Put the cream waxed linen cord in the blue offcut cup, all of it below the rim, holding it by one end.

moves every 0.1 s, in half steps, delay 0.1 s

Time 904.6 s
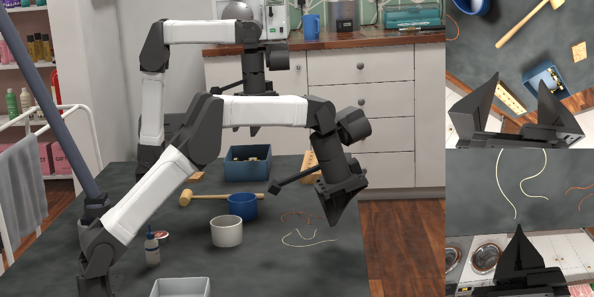C517 R549650588525597505489498599000 L506618676498600500445499583075

R500500502500500500500
hold
R500500500500500500500
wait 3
R500502500500500500520
hold
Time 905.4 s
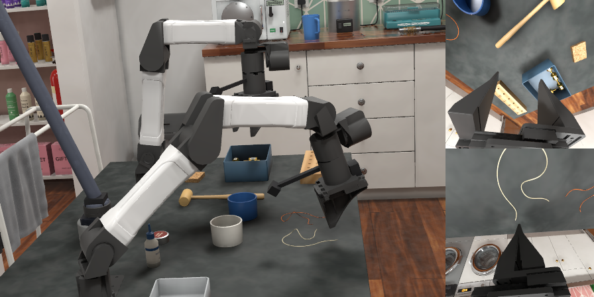C517 R548650588525597505489498599000 L506618676498600500445499583075

R500502502
hold
hold
R502506500500504498500
R502514498496508498500
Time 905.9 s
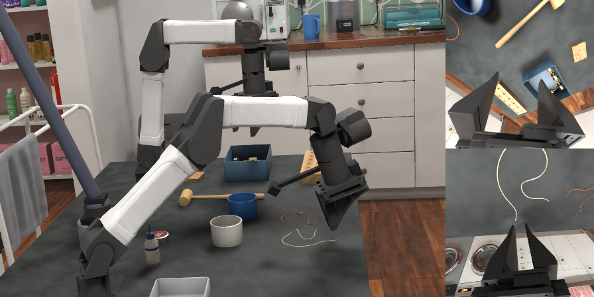C517 R548650588525597505489498599020 L506618676498600500445499583075

R500522496494510502500
R502524496494508502500
R500532498494506504500
R498536500494504506500
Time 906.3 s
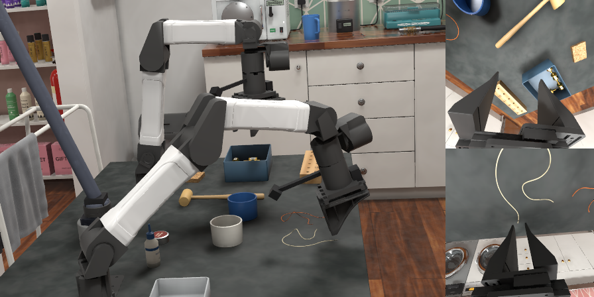C517 R549653587525597500495501600020 L506618676498600500445499583075

R498538502
R498536502498500506500
R498542502498500504500
R498564504
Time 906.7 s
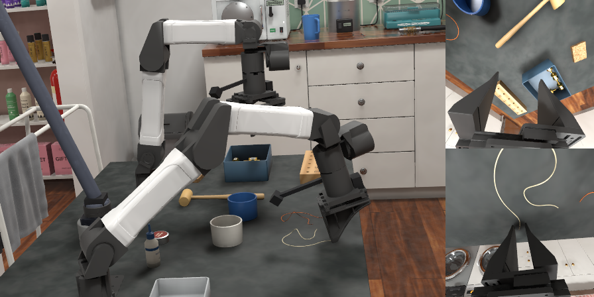C517 R549656587523597499495502600020 L506618676498600500445499583075

R498574504
hold
R498574504
hold
